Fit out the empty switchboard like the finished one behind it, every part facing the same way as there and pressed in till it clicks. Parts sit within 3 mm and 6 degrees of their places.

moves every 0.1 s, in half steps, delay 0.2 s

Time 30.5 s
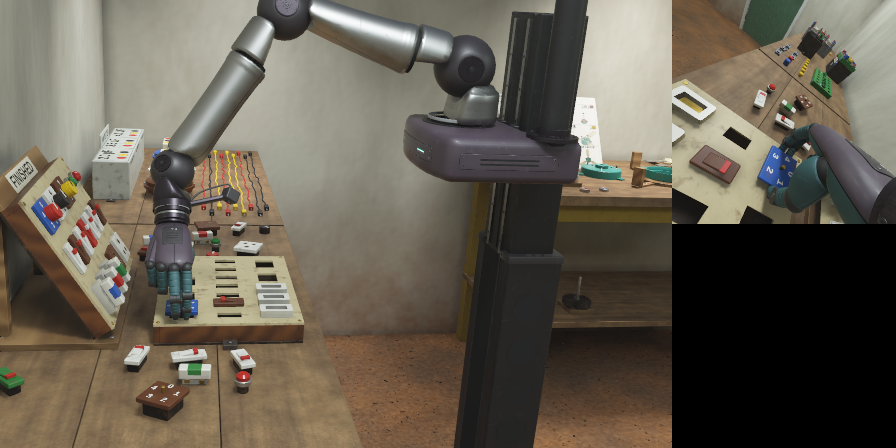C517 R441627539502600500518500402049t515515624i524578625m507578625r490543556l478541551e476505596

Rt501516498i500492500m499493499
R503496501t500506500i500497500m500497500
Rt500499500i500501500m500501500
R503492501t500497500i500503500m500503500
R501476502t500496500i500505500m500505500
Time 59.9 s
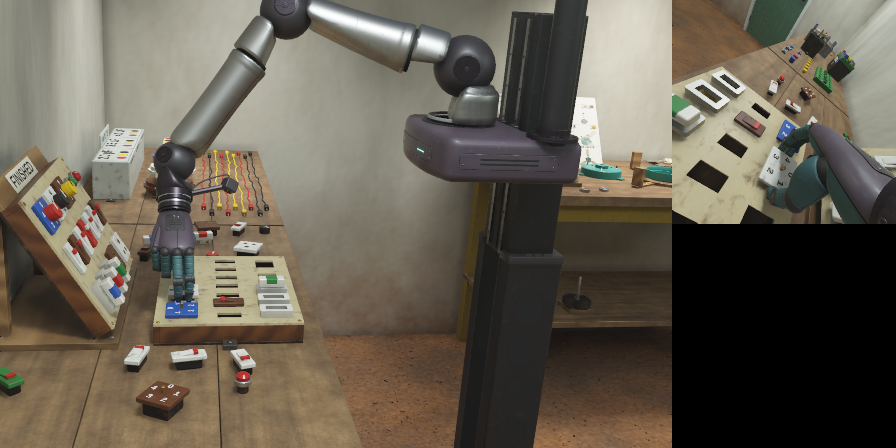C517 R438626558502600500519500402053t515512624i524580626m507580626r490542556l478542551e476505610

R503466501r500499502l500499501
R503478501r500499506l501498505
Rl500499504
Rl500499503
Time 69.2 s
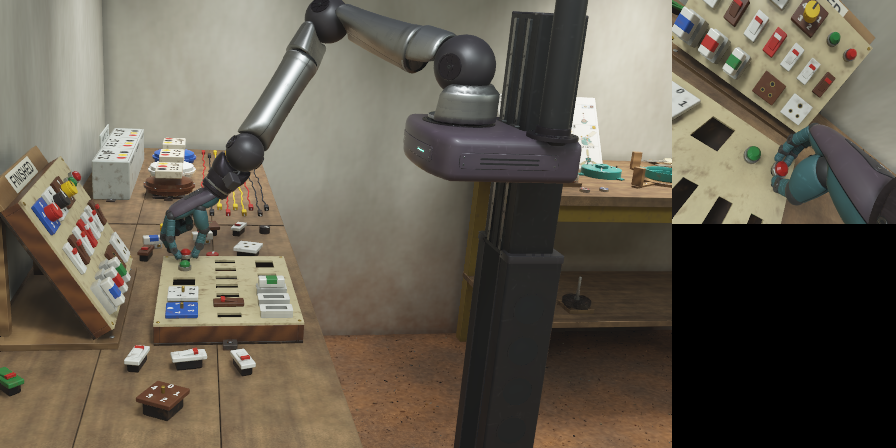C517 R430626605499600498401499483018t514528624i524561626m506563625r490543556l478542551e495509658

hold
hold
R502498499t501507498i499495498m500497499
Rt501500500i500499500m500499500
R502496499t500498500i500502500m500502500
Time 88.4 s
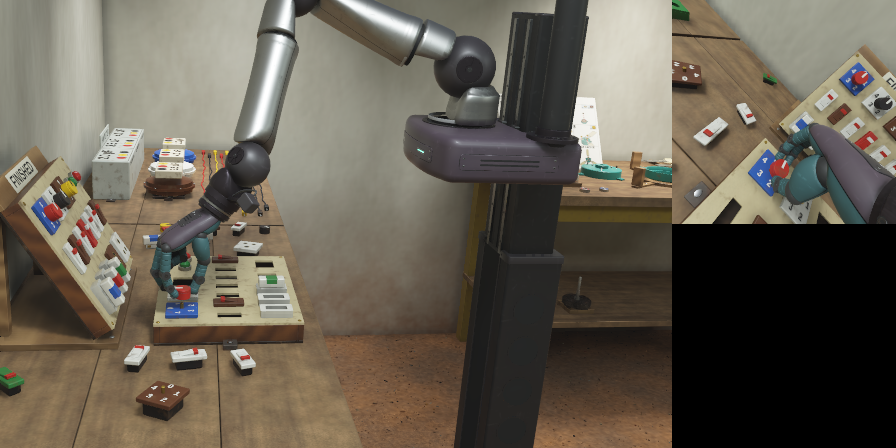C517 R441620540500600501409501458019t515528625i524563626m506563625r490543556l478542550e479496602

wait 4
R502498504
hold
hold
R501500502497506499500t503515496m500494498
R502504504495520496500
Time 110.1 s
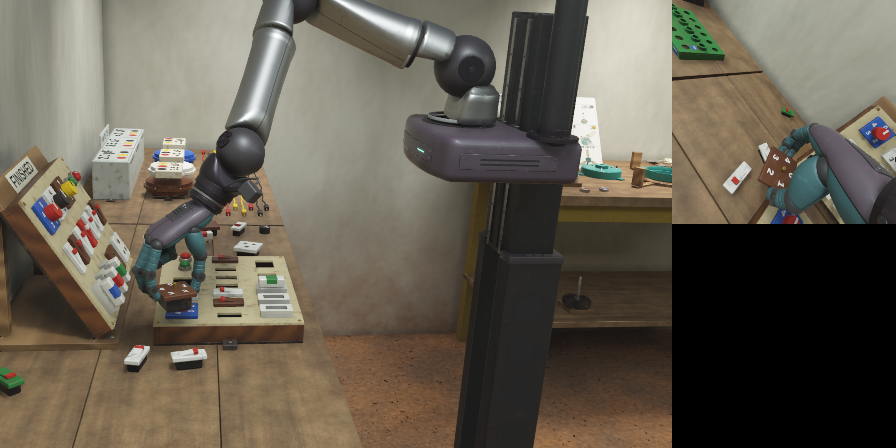C517 R442610522500600500420500439049t515513624i523576625m507577626r490543556l478542551e478497601

R488498596500452500500e517458543
R488498596499450498500
R490498595499450498500
R488498596500450500500
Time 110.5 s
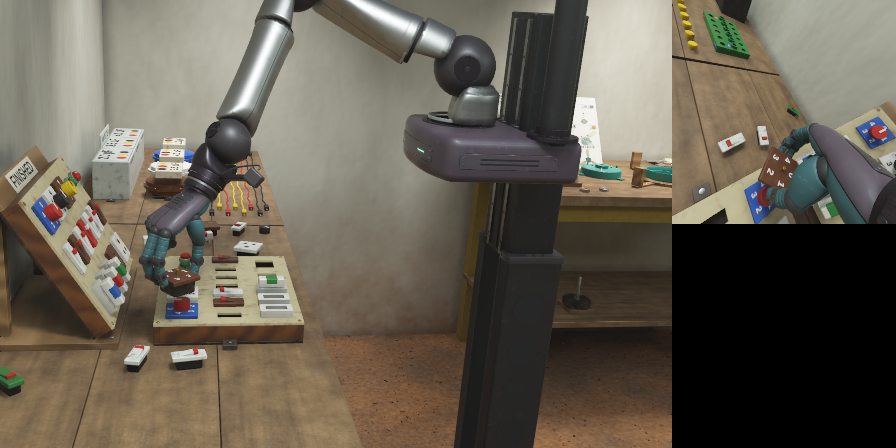C517 R440610535500600500437500422049t515513624i523576625m507577626r490543556l478542551e481491610

R490498595500452500500e512476505
R488498596500452500500e507488510
R489500598500450500500e504496512
R490504595499450498500e498510519
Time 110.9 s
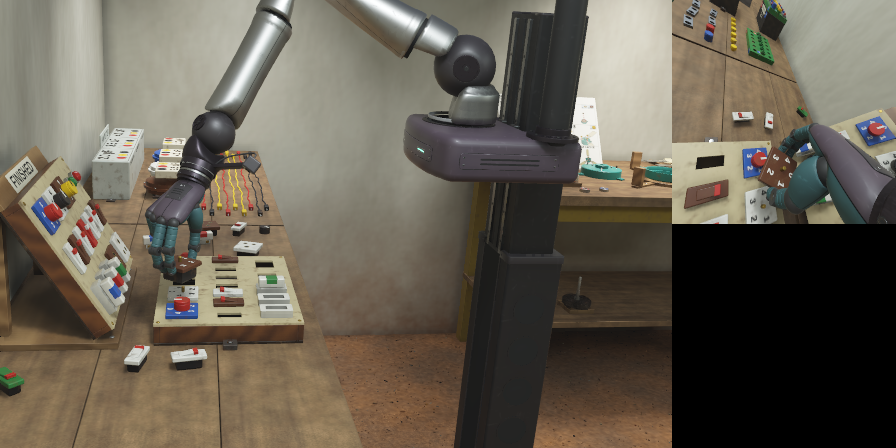C517 R438610552500600500464500407049t515513624i523576625m507577626r490543556l478542551e483486612

R492510594501450497500
R491518592502452499500
R493530587502452499500
R492542576500452500500
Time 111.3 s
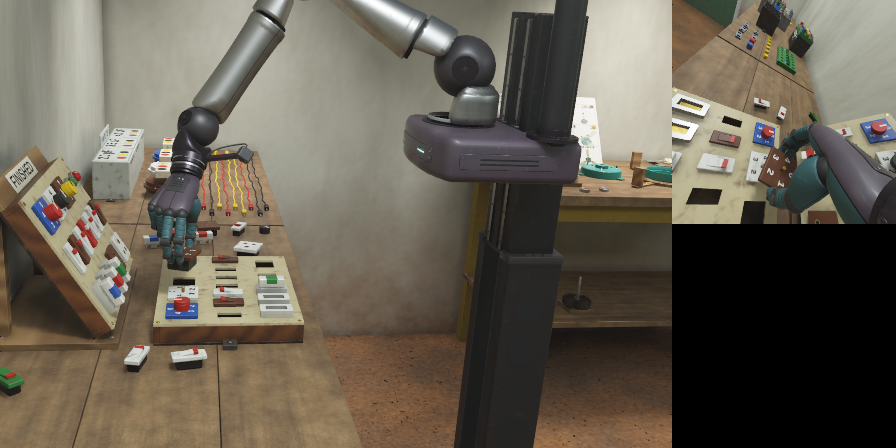C517 R436611566500600500488500401049t515513624i523576625m507577626r490543556l478542551e483488615

R495550556500458500500
R497548533500466500500
R501534515
R503516505500490500500
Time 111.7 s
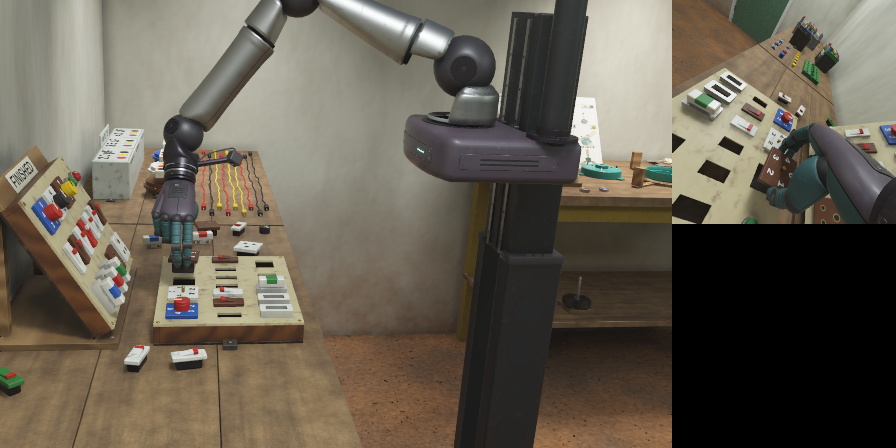C517 R435619576500600500513500401049t515513624i523576625m507577626r490543556l478542551e479498618

R503504501
hold
hold
hold
hold
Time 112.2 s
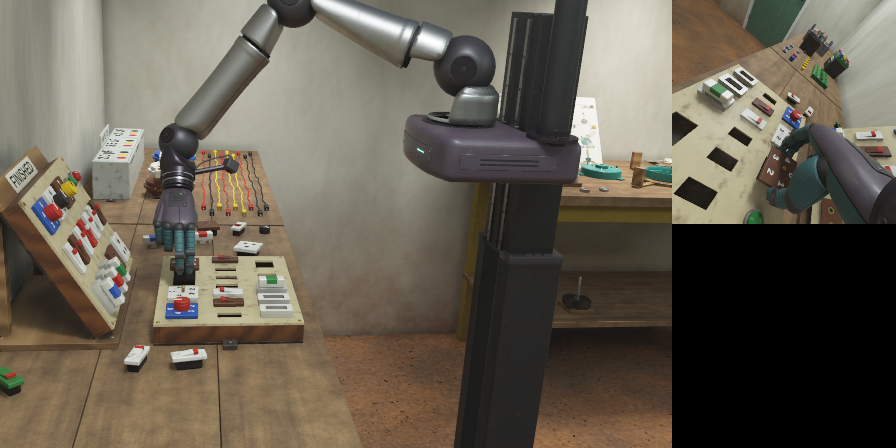C517 R435621577500600500517500401049t515513624i523576625m507577626r490543556l478542551e479500618

hold
R502498499
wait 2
R502500499
R501502497
R501506497499502498500
R501508497
R502512499
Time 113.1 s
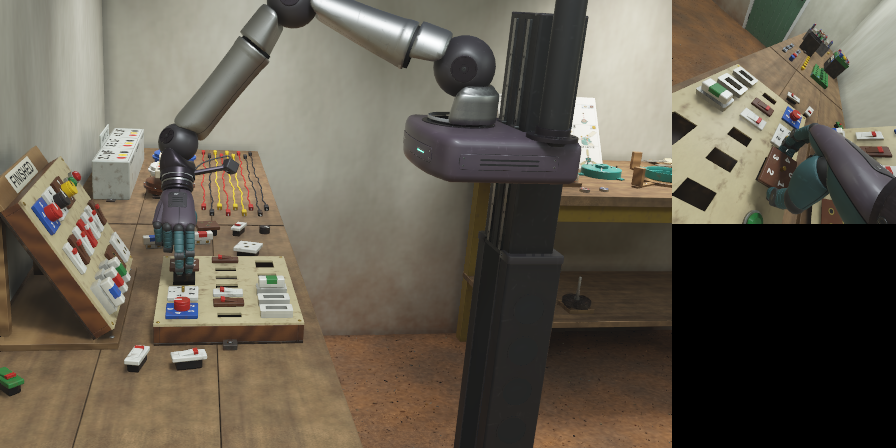C517 R435622576501600500517500401049t515513624i523576625m507577626r490543556l478542551e478501618

R502512499
R503514501
R503514501
R503514501
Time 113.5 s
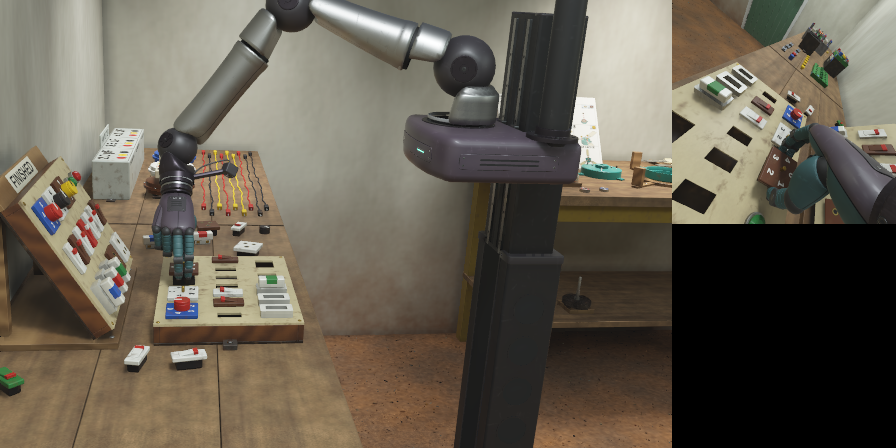C517 R435624576501600500516499401049t515513624i523576625m507576626r490543556l478542551e478503618

R503514501
R502510499
hold
hold
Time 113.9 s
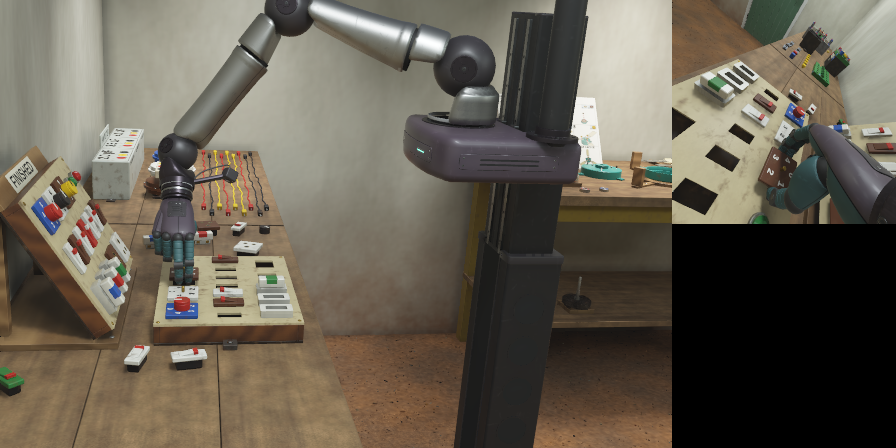C517 R435627576501600499516499401049t515513624i523576625m507576626r490543556l478542551e477505618

hold
Rt501517498i500492499m499492498
R501496502t500506500i500497500m500497500
Rt500499500i500501500m500501500
R501492502t500497500i500503500m500503500
R503478501t500496500i500505500m500505500
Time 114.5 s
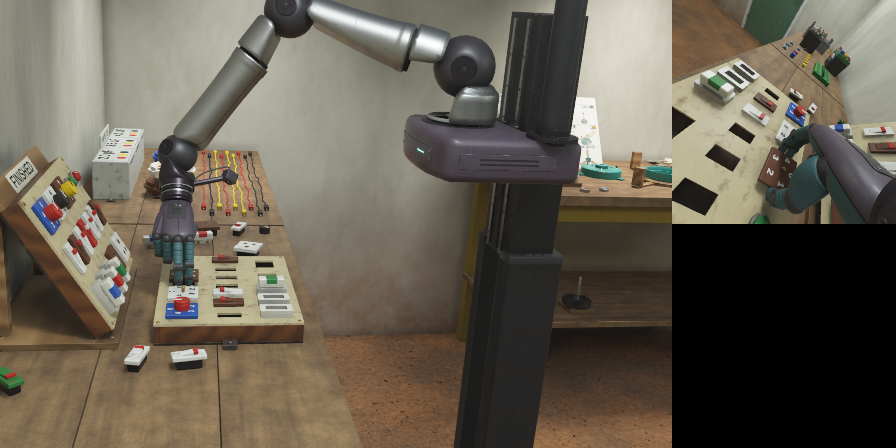C517 R435626576501600499516499401052t515511625i524577626m506578626r490543556l478542551e477505618

R503462501t500496500i500507500m500507500r500498504l500498504
R503464501t500500499i500505500m500504500r500499504l500499503
Rt500502500i500502500r500498507l501498506
Rl500500503
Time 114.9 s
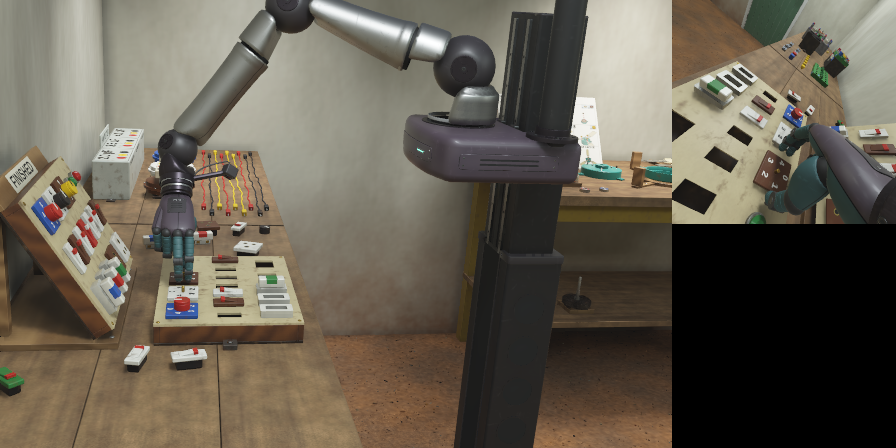C517 R435622576501600499516499401061t515507624i524584626m506584626r490541559l478541553e478501618

Rr500500503l500500503
Rm500500499r500500502l500500502
Rr500500502
R497490515500504500500t500505500i500495500m500495500l501499502
R488478542501512502500r500500501
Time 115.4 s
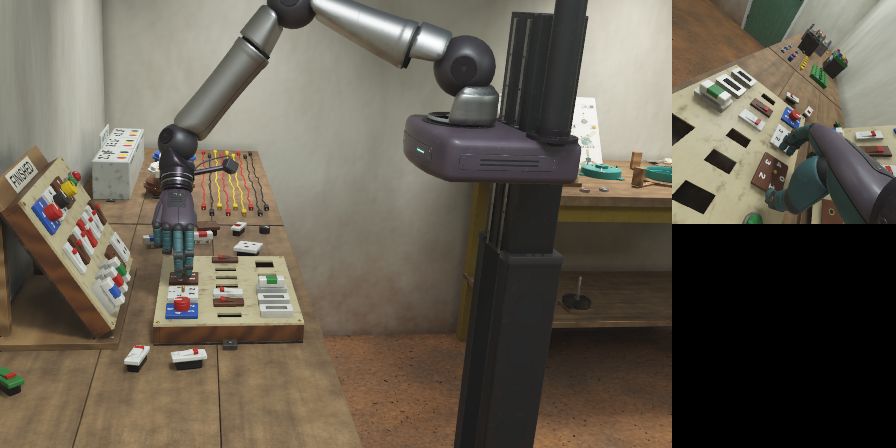C517 R435621576501600499516499401059t515510625i524584626m506584625r490540565l478540558e478501618

R478472576501524502500i500495500m500495500e515478537
R470478608501536502500t500504500i500496500m500496500e518482553
R467488625500544500500t500500499i500499500m500499500e517496563
R462494632500548500500t500506499i500497499m500497499e519502567
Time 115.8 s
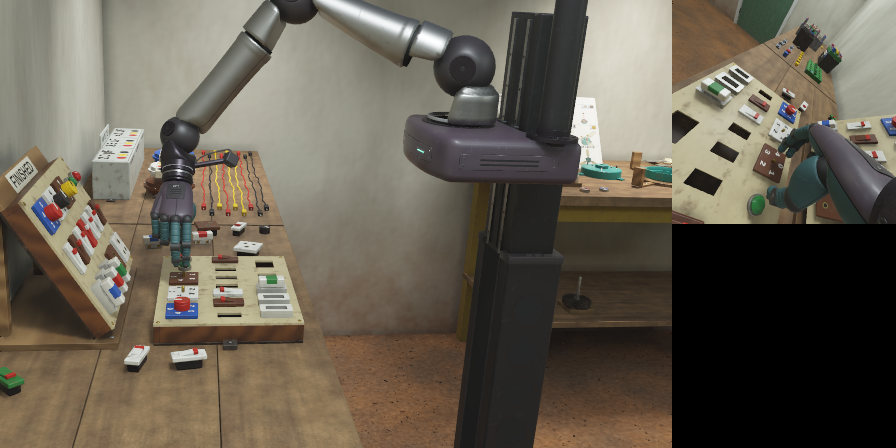C517 R431618588501600500503500400047t515515625i524577626m506577625r490540566l479539559e480498623

R461496635500548500500t500502500i500498500m500499500e518508565
R461498635500548500500t500506500i500496500m500496500r500500499l500500499e518512561
R461498635501548502500t500499500i500500501m500500501r500500501l500500501e518514558
R463500634501550502500t500499500i500501500m500501500r500500501e518516553
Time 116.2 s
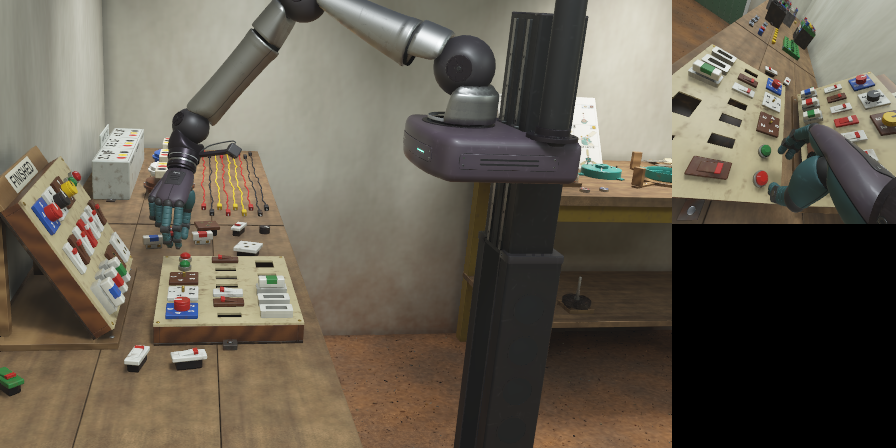C517 R425617607501600500479500402041t515519624i524575625m506575625r490540566l479539559e484498634

R463500634501550502500l500500501e518516549
R463500634501548502500
R462498632500548500500
R462498632500548500500
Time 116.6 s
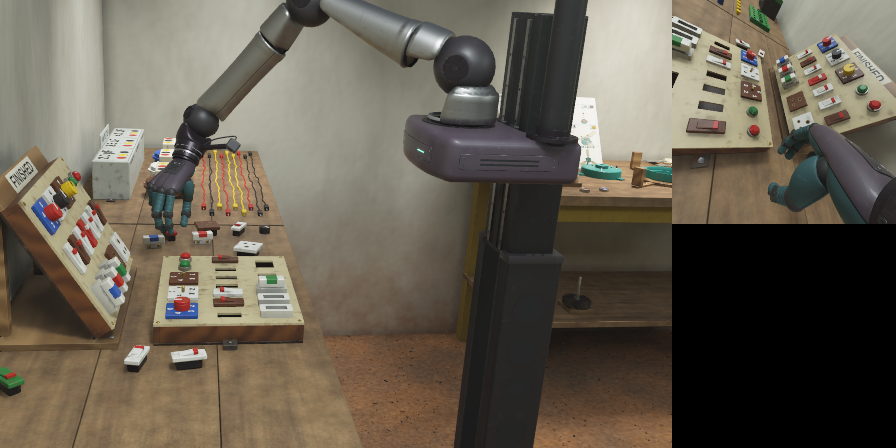C517 R419617629500600500453500412043t515518624i524576625m506576625r490540567l479539560e487501642

R462500632500550500500
R462506632503548501500
R465518626503548501500
R468534613501546502500
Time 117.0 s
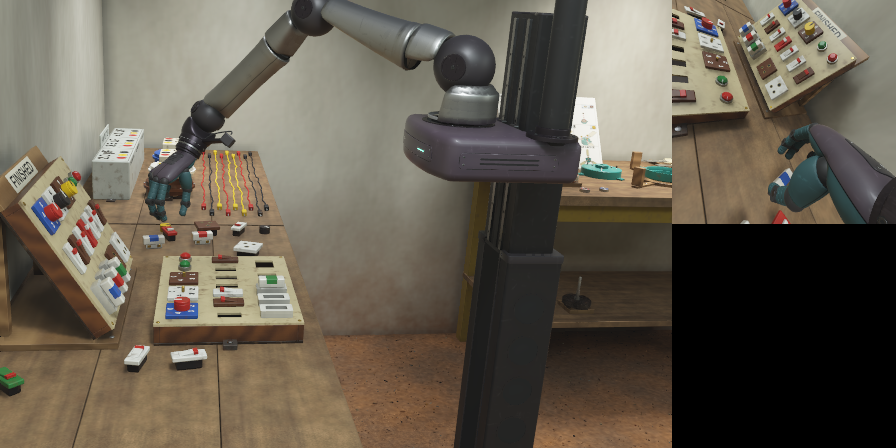C517 R412618651501600499431500428043t515518624i524576625m506576625r490540567l479539560e489506649

R476544589501540502500
R484550557501530502500
R492540529503520501500
hold
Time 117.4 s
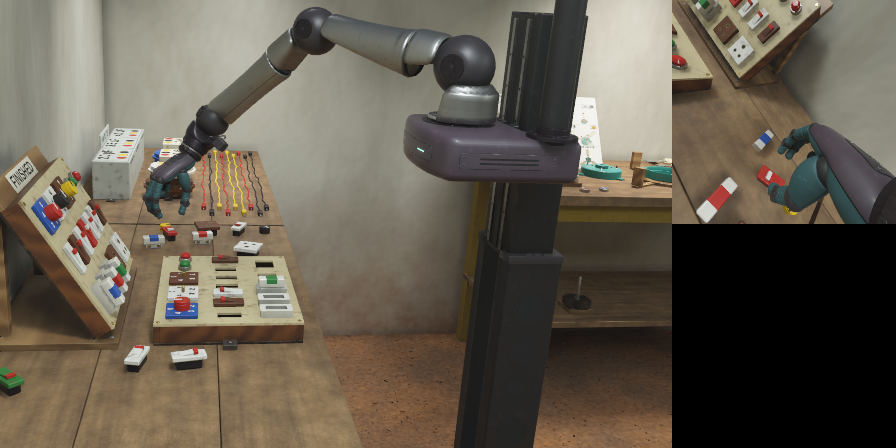C517 R408624667500600500416500446043t515518624i524576625m506576625r490540567l479539560e489517652

hold
hold
hold
hold
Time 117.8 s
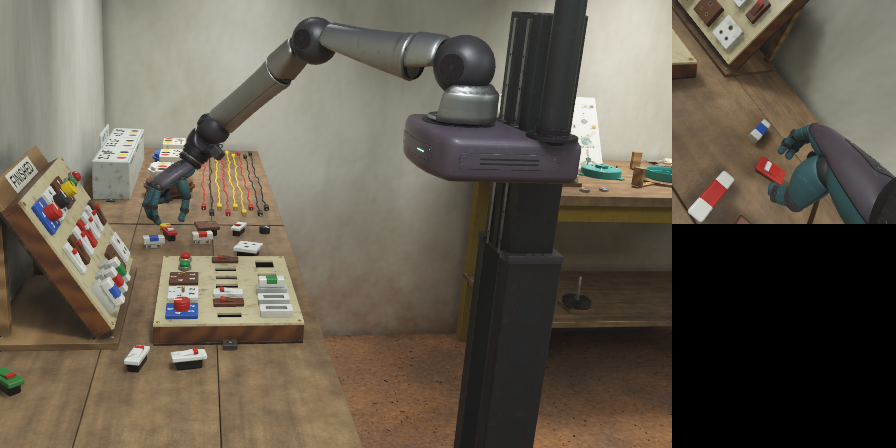C517 R407627669500600501413500450043t515518624i524576625m506576625r490540567l479539560e489520652

hold
hold
R503498496
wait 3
R503514496498500501500t500505500i500495500m500495500
R504530495498502501500
R504538495i500495500m500495500
R503530496t500503500i500495500m500495500
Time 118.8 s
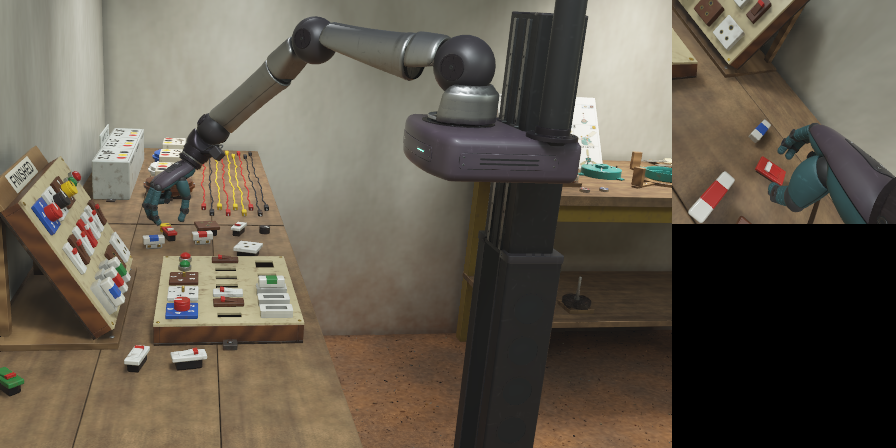C517 R407628668500600500413500450038t515521624i524573625m506573625r490540567l479539560e489521653

R502516499t500503500i500495500m500495500
R504508498t500503500i500495500m500495500
Rt500503500i500495500m500495500
Rt500503500i500495500m500495500
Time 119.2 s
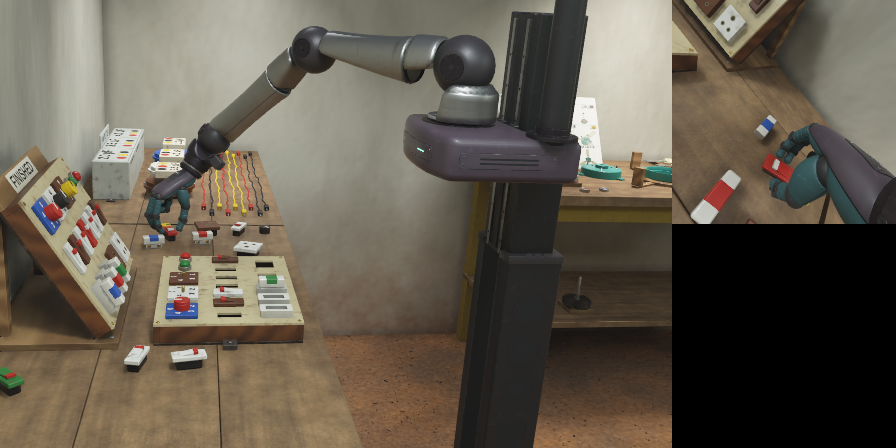C517 R408634668500600500413500451027t515525624i524567625m506567625r490540567l479539560e489525653

Rt500504500i500494500m500495500
Rt500501500i500499500m500499500
R502496499t500507498i499497498m500497498r500500498l500500498
R502490499t501514496i499494497m500495497r500500497l501500497
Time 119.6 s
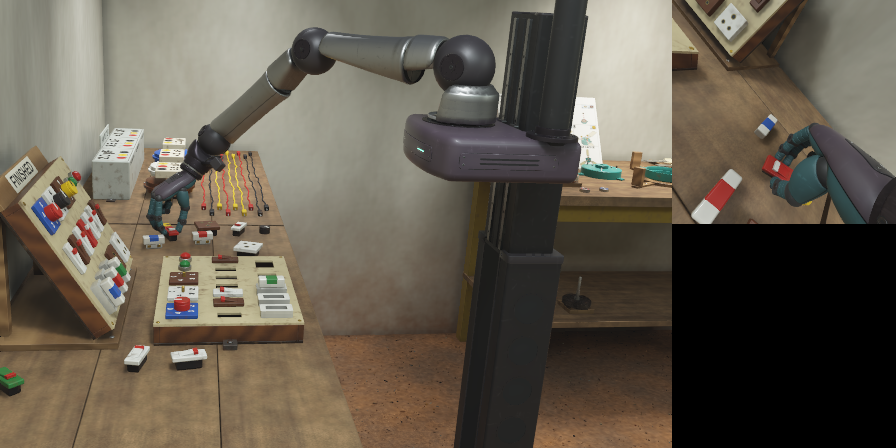C517 R408634668500600500413500451021t515526625i524562626m506562626r490540567l479539560e489525653

R503460496500506500500t501518495i499492497m499493497r500500497
R504426494500516500500t501516496r500500497l501501497e501416493
R506396490500528500500t501516496i498492498m499492497r500500497e506378486
R511384481500538500500m500492497r500500497l500500498e512360476
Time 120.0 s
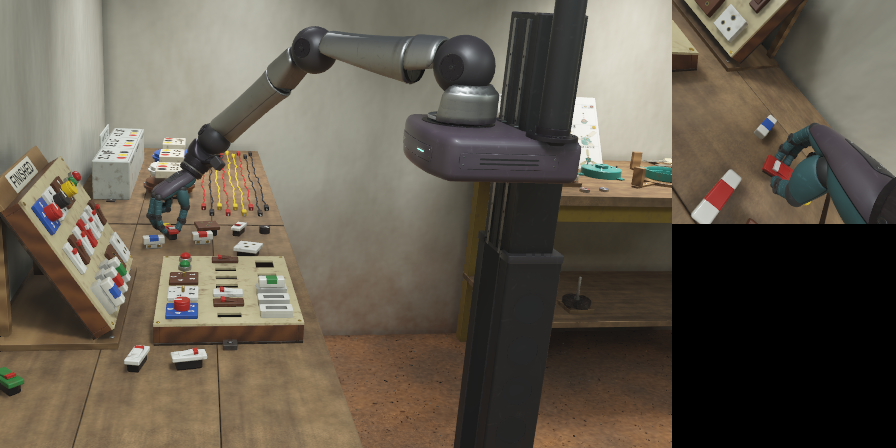C517 R408631668500600500412500452019t515528624i524562625m506562625r490540564l479539557e489519653

R518382469500544500500r500500497l500500498e519354468
R526388455500548500500e526356459
R534402435500550500500r500501497l500501498
R544422419500550500500
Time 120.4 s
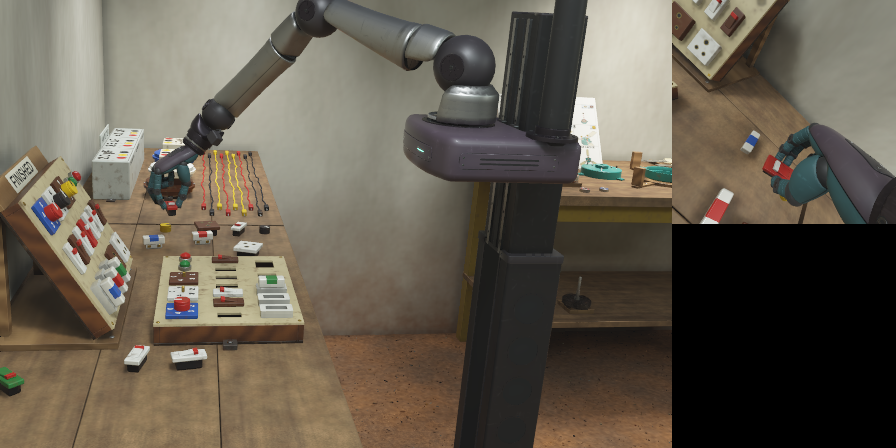C517 R409611664499600500403499475019t515528624i523562625m506562625r490540560l479540554e492496649

R552448404500548500500
R559470396499548498500r499501498l500501498
R562488392501548497500
R561494390501548497500
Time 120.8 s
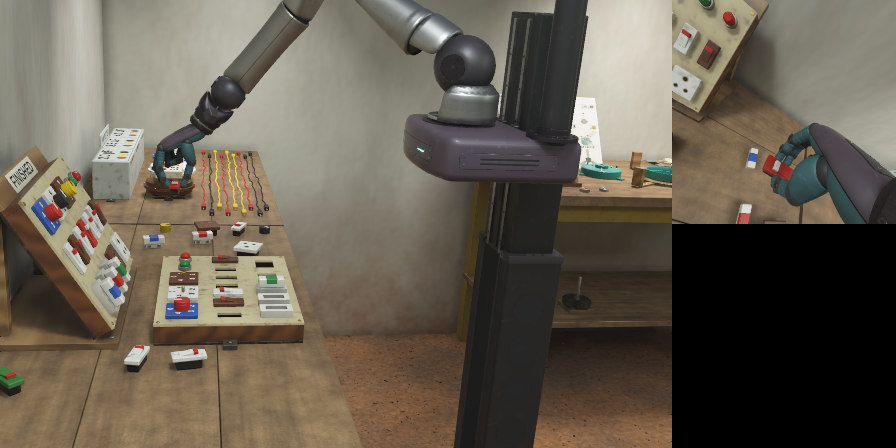C517 R416600650499600500400499503019t515528624i523562625m506562625r490541557l478541552e499480646

R561496390502548499500r500502499e515506526
R560496389500548500500
R560496389501550502500
R558498389500550500500
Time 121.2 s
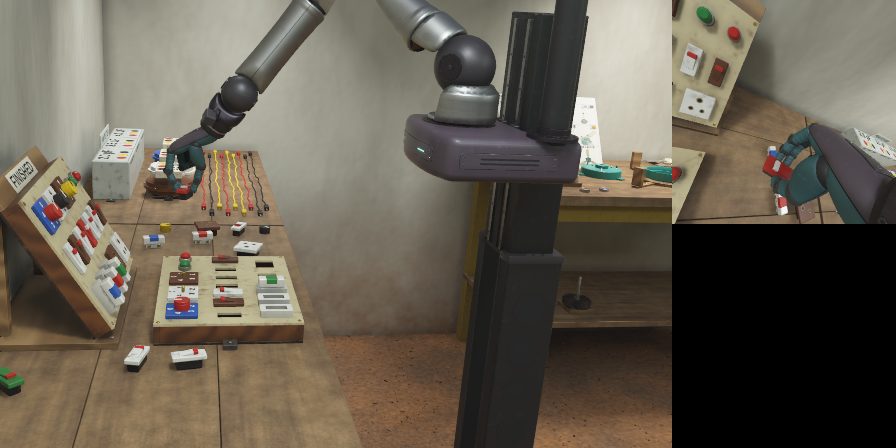C517 R425600634500600500404500526019t515528624i523562625m506562625r490543556l478542551e503479651

R558498389502550499500e457506443
R559498391502548499500
R561500390502548499500
R561498390500548500500
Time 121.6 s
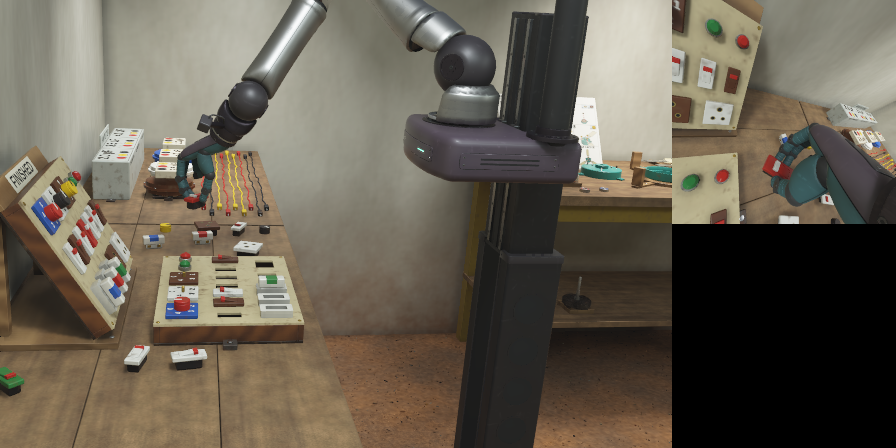C517 R435600614500600500417500555019t515528624i523562625m506562625r490543556l478542551e497480642

R561500390500548500500
R559502391500550500500
R560510393500550500500e450540416
R556522395500550500500
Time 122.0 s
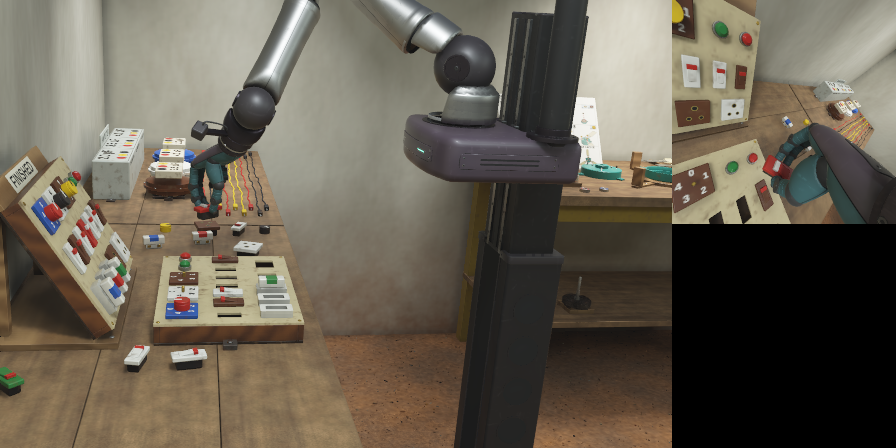C517 R443600598499600500432499573019t515528624i523562625m506562625r490543556l478542551e489482629

R552544404499548498500
R545564416499548498500
R535586437501546497500
R526594458502544499500
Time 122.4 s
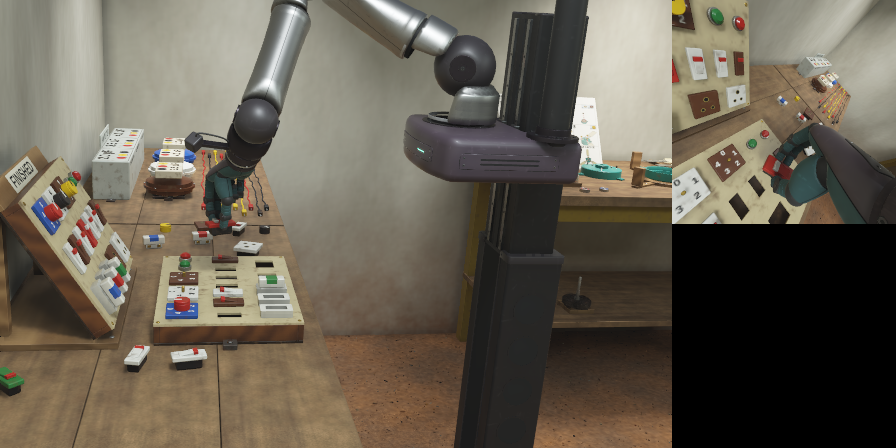C517 R452604581499600500455500589019t515528624i523562625m506562625r490543556l478542551e481492616

R516584478500536500500
R508566489500528500500
R504538498
R503518501500508500500
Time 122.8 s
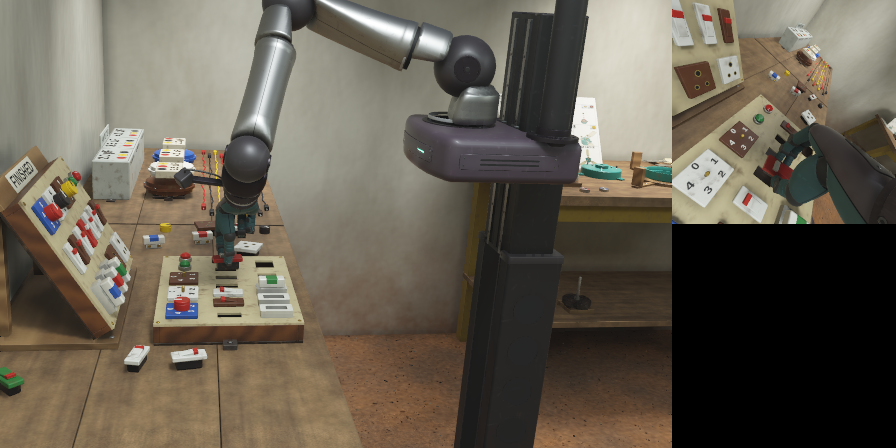C517 R456619574500600501478499597019t515528624i523562625m506562625r490543556l478542551e476506607

hold
hold
hold
hold
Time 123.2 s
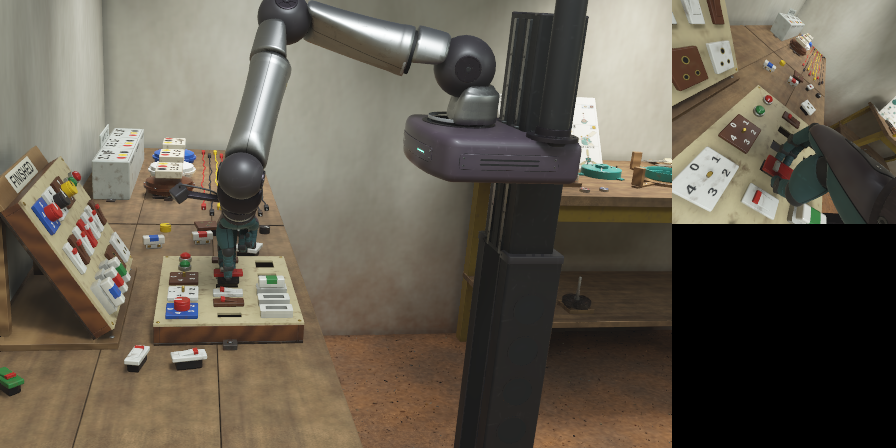C517 R456622573500600501483499599019t515528624i523562625m506562625r490543556l478542551e475508606

hold
hold
R500498504
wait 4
R501502502
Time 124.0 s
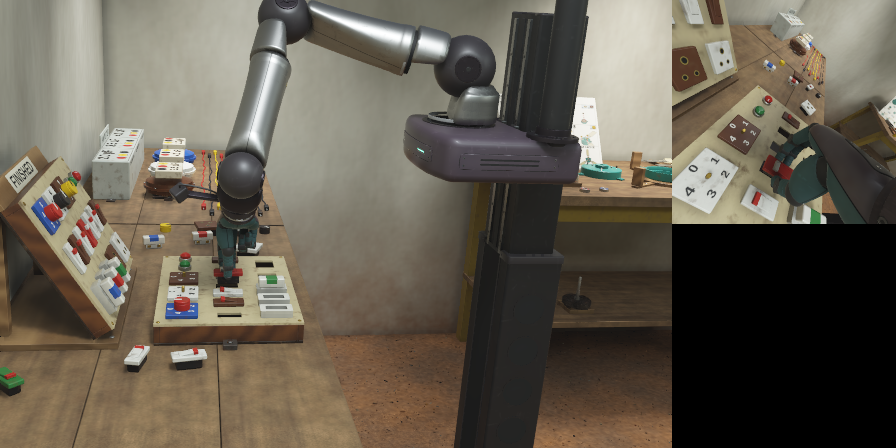C517 R456622574500600501483499598019t515528624i523562625m506562625r490543556l478542551e476508606

R500504504499500503500
R499508507
R499508507
R500510504501500502500
R501510502
